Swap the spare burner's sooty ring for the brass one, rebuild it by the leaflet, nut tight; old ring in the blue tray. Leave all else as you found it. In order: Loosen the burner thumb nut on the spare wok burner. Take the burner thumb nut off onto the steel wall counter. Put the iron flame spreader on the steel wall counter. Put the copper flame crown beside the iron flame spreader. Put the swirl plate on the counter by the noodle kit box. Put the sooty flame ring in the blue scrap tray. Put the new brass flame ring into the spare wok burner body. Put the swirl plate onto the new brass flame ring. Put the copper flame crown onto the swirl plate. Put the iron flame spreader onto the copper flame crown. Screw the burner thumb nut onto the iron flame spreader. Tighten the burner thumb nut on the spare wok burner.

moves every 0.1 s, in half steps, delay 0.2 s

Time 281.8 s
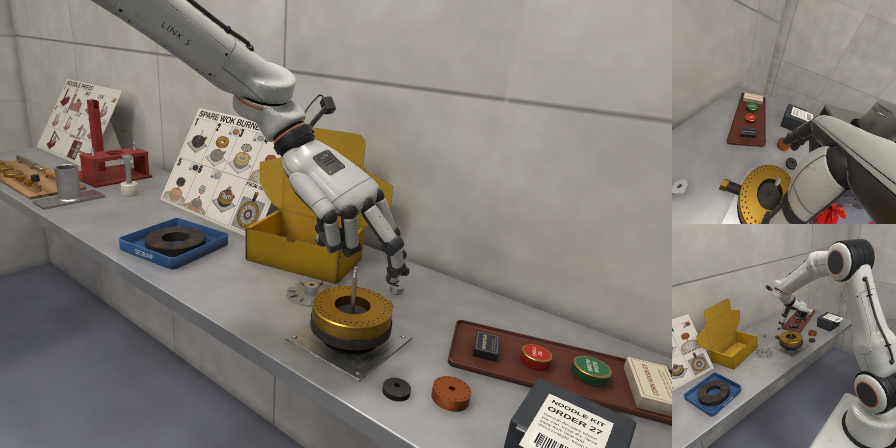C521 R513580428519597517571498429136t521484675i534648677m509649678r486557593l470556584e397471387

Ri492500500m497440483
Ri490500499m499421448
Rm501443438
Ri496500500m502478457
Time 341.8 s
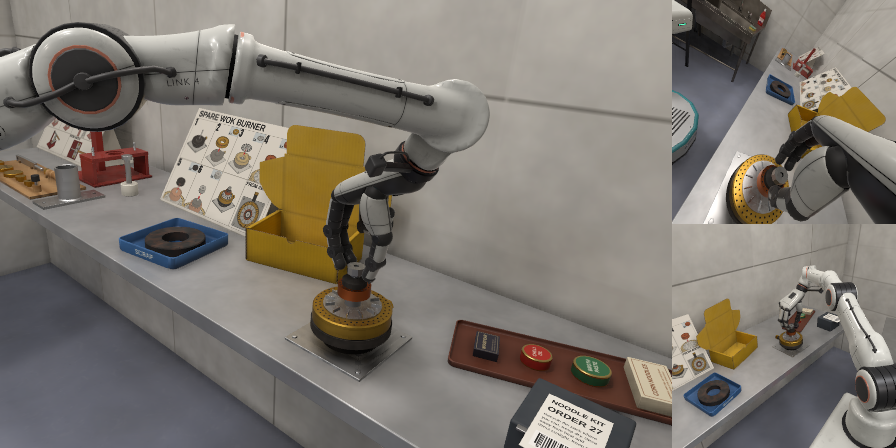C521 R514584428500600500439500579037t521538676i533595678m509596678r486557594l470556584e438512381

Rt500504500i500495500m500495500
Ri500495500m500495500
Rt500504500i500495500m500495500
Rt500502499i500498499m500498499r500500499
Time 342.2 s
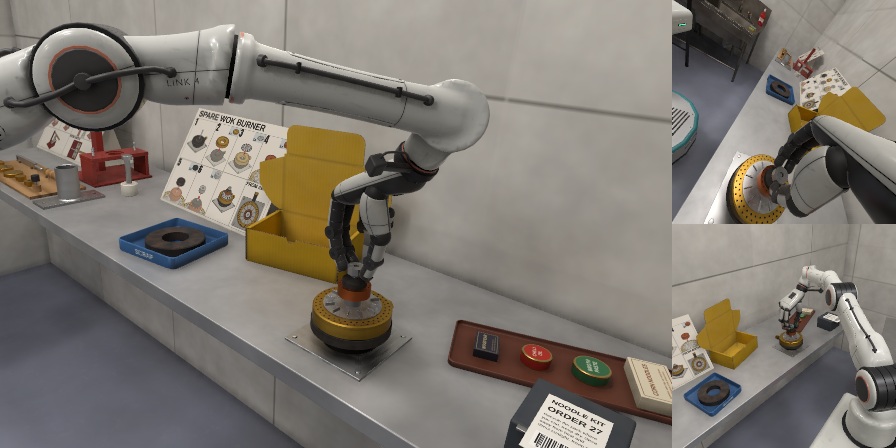C521 R514584428500600500439500579024t521543676i534589678m509589678r486557594l470556584e438512381

Rt501511497i499495498m500495497r500501497l500500498
Rt502519494i498491497m499491496r500500496l500500496
Rt502521494i498490497m499490496r500500496
R498498499500510500500i498489497m499489496r500500496l501501496
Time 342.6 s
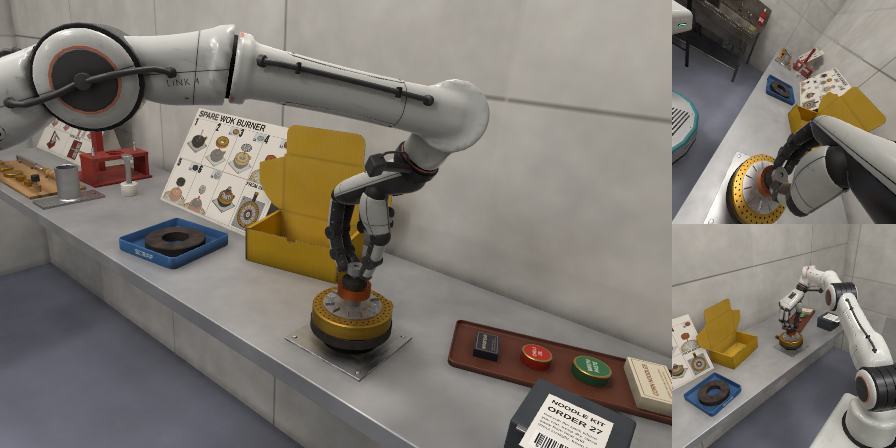C521 R514584428500600500439500579021t521545676i534587678m509587678r486557592l470556583e438512381

R498496499500532500500t502520494r500500496l501501496
R497496498501552498500r500500496
R497498498501566498500r499501496l500501497
R498496496501572498500r499501496l500501497
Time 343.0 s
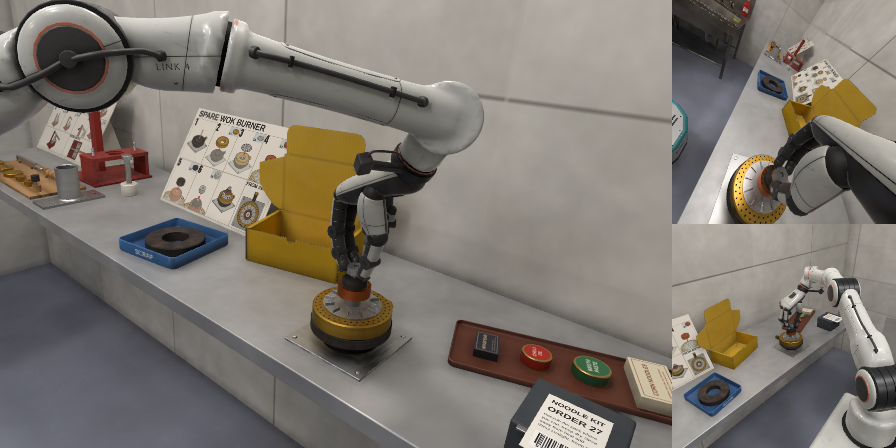C521 R514584428499600499453500588019t522546676i533587678m508586678r486557587l470557578e436507380

R498496496502578497500
R498496496503584495500t501520494r500501497l500501497
R496496495500584496500
R495496497500576496500r500502498l500501498
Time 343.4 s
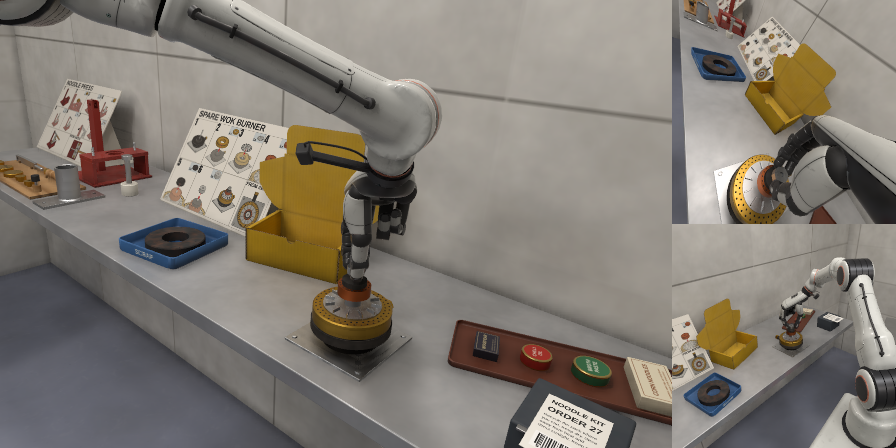C521 R513584428498600500515500599019t522546676i533587678m508586678r486558582l469558574e420483375

R497496498500570496500
R497496498500564496500
R497496498499550497500r499502499
R498496496499538497500
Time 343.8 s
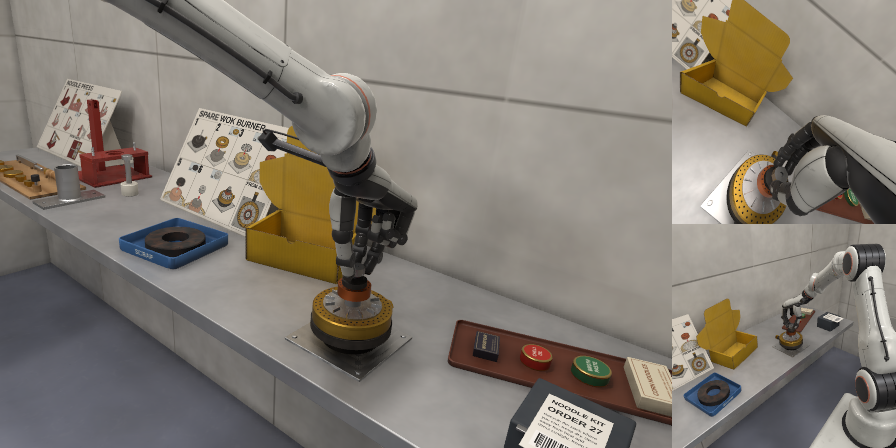C521 R513584428498600501560500580019t522546676i533587678m508586678r486559580l469559572e410475375

R498496496498532496500
R497496498497532498500
R497496498498532499500
R497496498498532499500
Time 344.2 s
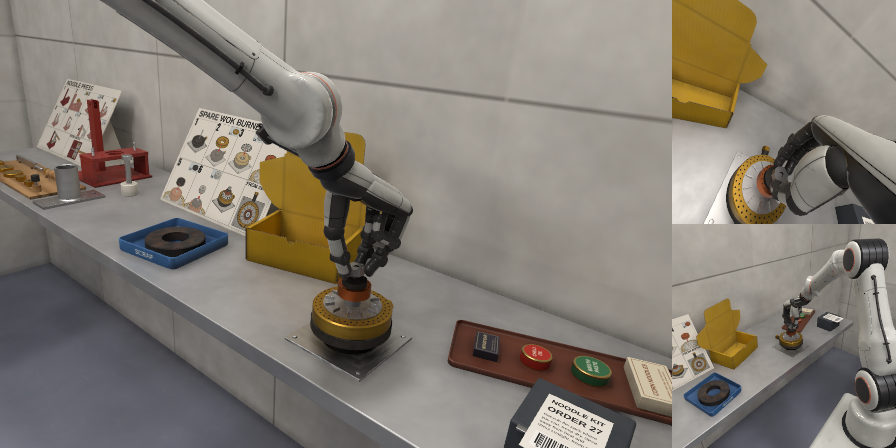C521 R513585427499600501581500559019t522547676i534587678m508587678r485561579l469559572e403471376

R497496498498530499500
R498496499498530499500
R498496499498530499500
R497496498498530499500t500519494i498488496
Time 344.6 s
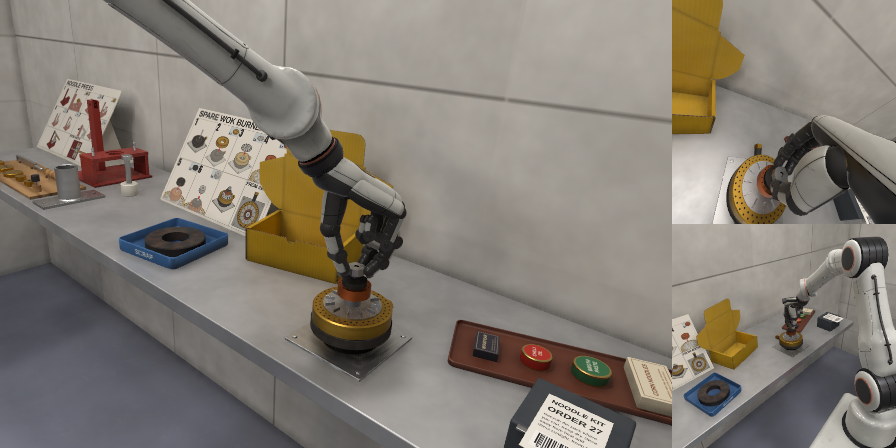C521 R513585427499600501594500535019t522546676i534587678m508587678r485561579l469559572e399469378

R497496498500530500500
R497496501500530500500
R497496501498532499500
R497496501497542501500
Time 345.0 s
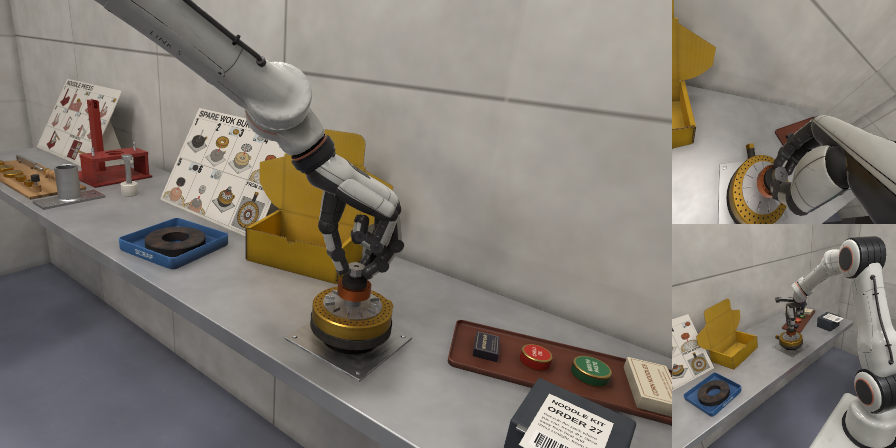C521 R513585427500600501599500516019t522546676i534587678m508587678r485561579l469559572e398469380

R497496501499554502500
R497496501500560500500
R497496501498568499500
R497498501497580501500
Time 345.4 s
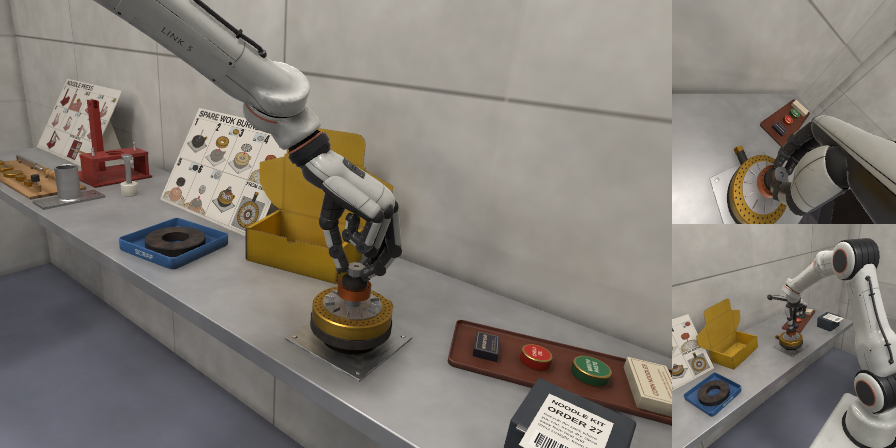C521 R513585428500600501598501481019t521546676i534587678m508587678r485561579l469559572e399470384

R499498502499588502500
R498498503499588502500
R498498503498586503500
R498498503498582503500
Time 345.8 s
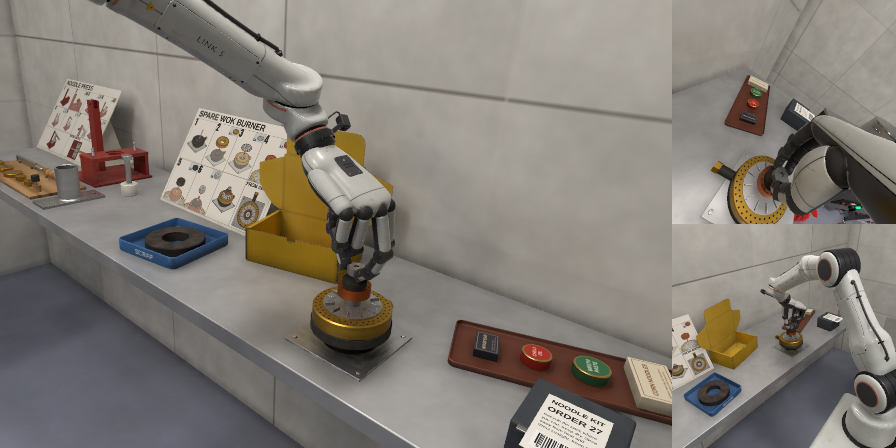C521 R513584428501600501564500423019t521546676i533586678m508587678r485561579l469559572e408481396

R499498502501576503500
R499498502501570503500
R499498502501564503500
R496498502501556503500
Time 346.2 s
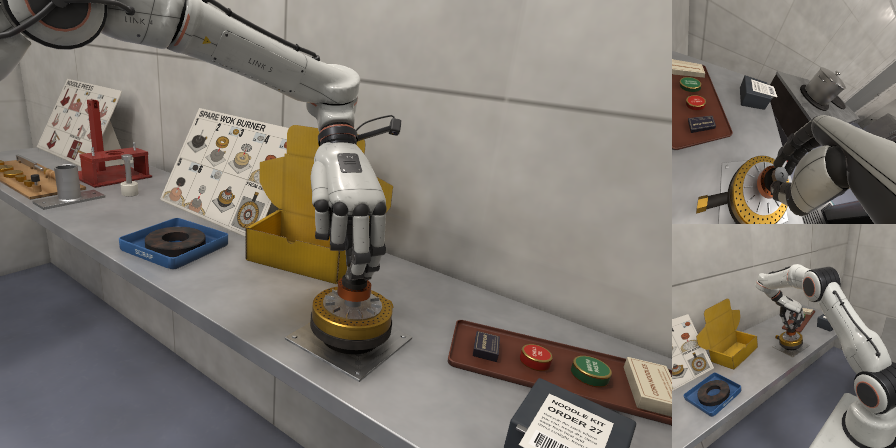C521 R514584428501600500510499400019t520546676i533586678m508587678r485561579l469559572e420499404

R496500502501534503500
hold
R496498502503500502500
hold
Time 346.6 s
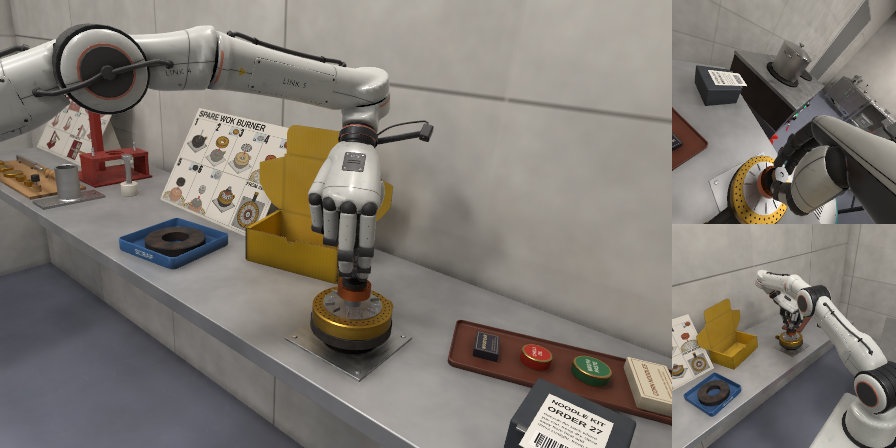C521 R514584428501600499483499402019t520546676i533586678m508587678r485561579l469559572e427512407

R496498502502500501500
hold
hold
R496498502502492501500t501515495i499491497m500491496
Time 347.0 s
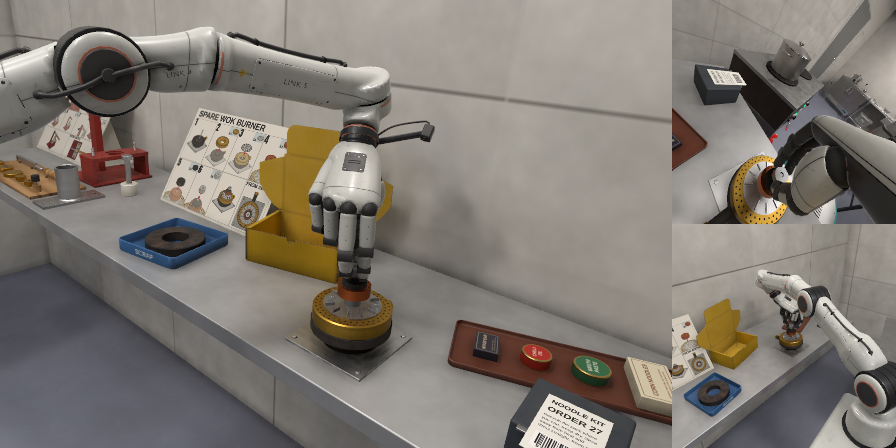C521 R514584428500600499482499402019t520546676i533586678m508587678r485561579l469559572e427513407

R496498502502484501500t500506499i499497499m500497499
R496498502502468501500t500499500i500501500m500501500
R496498502500452500500t500499500i500501500m500501500
R495498501500438500500t500498500i500501500m500502500
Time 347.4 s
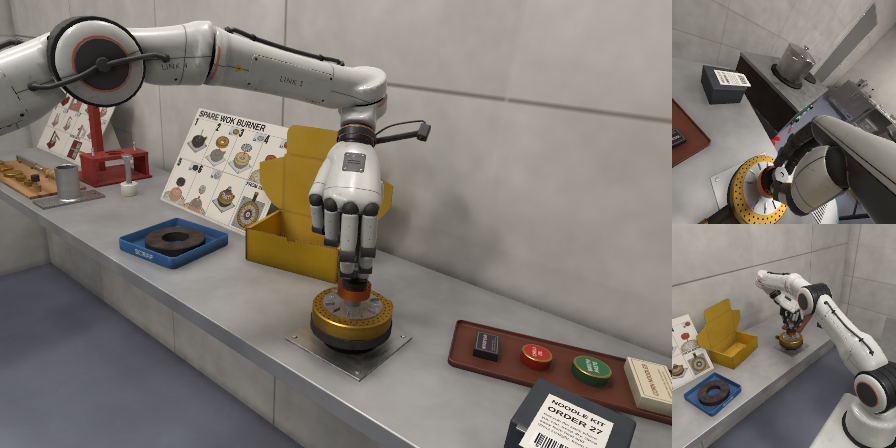C521 R514584428500600500495500400021t520545676i534588678m508588678r485561579l469559572e424506406

R495498501501428498500t500498500i500502500m500502500
R494496499501422498500t500495500i500505500m500505500r500499501l500499501
R494494499501418498500t500494500i500507499m500507499r500500505l501498505
R494494499501416498500i500505499m501505499r500498505l501498504
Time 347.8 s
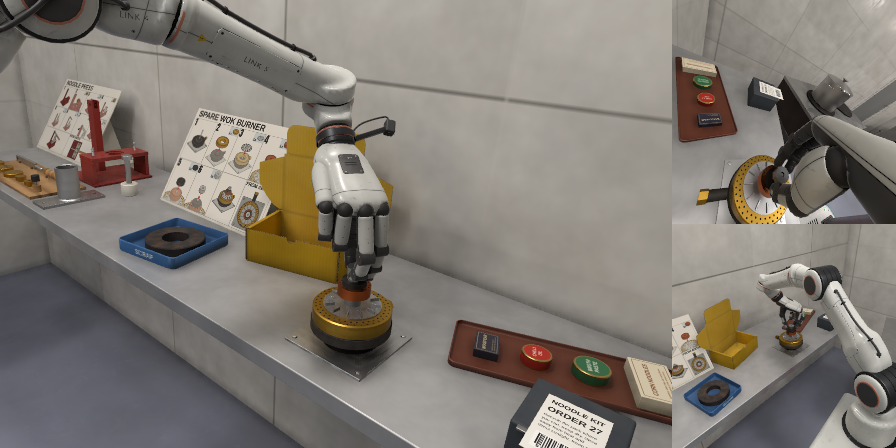C521 R513585428500600499539500408026t520543676i534590678m508591678r485561579l469559572e416492402

R495496497501414498500t501498500i500502500m501502500r500498509l501498507
R496496495501412498500
R496496495501420498500m500499500r500501505l500500504
R496496495501434498500r500500503l501500502
